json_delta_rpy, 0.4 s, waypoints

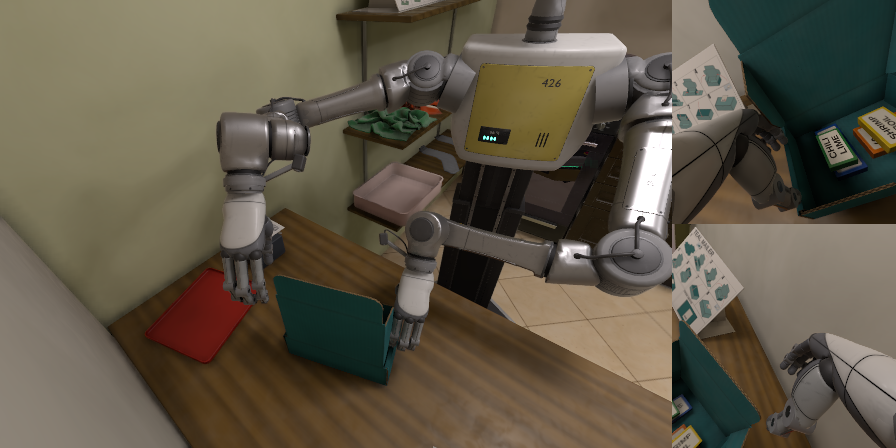R 685 -370 1189, 0 1 -100, 94 33 0, 69, tips 12 8 134, 25 93 135, 7 94 135, -11 95 131. L 542 -160 950, 0 -12 -99, -98 -19 2, 68, tips 12 -10 134, 25 -96 135, 7 -94 136, -11 -94 131. Base. Camera 964 -83 1599, -69 -35 -63, -40 91 -7

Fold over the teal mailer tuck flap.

{"right": {"position": {"x": 33.4, "y": 63.8, "z": -8.6}, "rotation": {"roll": -0.2, "pitch": -0.1, "yaw": 0.2}, "thumb": {"thumb_x": 0.1, "thumb_y": -0.2, "thumb_z": 0.1}, "middle": {"middle_x": 0.0, "middle_y": 0.3, "middle_z": 0.1}, "ring": {"ring_x": 0.0, "ring_y": 0.2, "ring_z": 0.0}}, "left": {"position": {"x": -1.6, "y": 1.2, "z": -15.9}, "rotation": {"roll": 0.4, "pitch": 1.9, "yaw": 0.1}, "thumb": {"thumb_x": 0.1, "thumb_y": 1.1, "thumb_z": 0.3}, "index": {"index_x": -0.9, "index_y": 2.6, "index_z": 0.8}, "middle": {"middle_x": 0.0, "middle_y": 0.1, "middle_z": 0.1}, "ring": {"ring_x": 0.0, "ring_y": -0.2, "ring_z": 0.0}}, "base": {"forward": 0.1, "left": 0.1, "turn_left": 0.0}}
